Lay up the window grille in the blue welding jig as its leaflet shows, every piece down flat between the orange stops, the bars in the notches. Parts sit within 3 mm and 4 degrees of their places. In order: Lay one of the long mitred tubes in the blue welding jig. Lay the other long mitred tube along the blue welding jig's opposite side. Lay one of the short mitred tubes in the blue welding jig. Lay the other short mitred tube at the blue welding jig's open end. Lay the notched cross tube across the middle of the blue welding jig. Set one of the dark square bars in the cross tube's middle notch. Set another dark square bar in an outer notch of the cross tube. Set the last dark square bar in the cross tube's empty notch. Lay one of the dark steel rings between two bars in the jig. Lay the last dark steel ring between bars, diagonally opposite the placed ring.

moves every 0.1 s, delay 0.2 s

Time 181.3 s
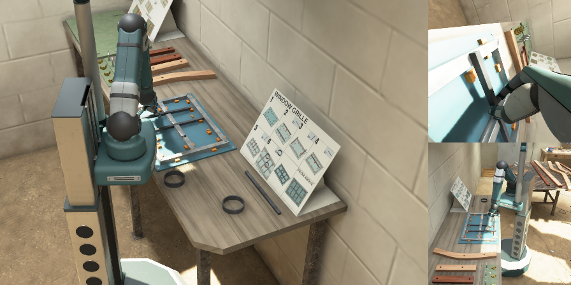C537 R441849770544586524452500588000t516537624i517558625m507544568e432717708

R509500504t502518493m500500497
R507502503501500499500
R504503502501500499500
R502505500m500501499
R501507500
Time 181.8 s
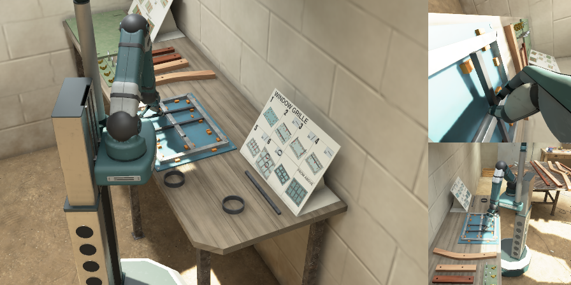C537 R445849772547585525453500588000t516537624i517558626m507544564e434718709

hold
hold
hold
hold
R500501499t501509497i501490497
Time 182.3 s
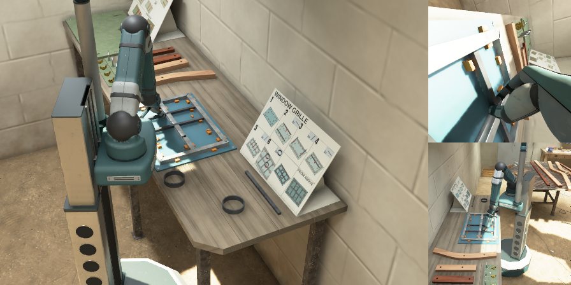C537 R445851773547585525453500588000t516537624i517558626m507545563e434720711

Rt499500500i500499500
R500502500t500498500i500502500
Rt500496500i500504500
Rt500493500i499506499m500500502
Rt500493500i499506499m500501504
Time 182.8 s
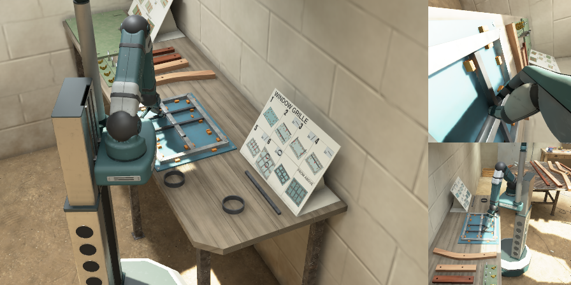C537 R445851772547585525453500588002t515536624i517560626m507545563e435720711

Rt500495500i499503500m500500505
Rt500498500m500499508
R500498500t500499500i499500500
R500492500m500499504
R501484499m499500502
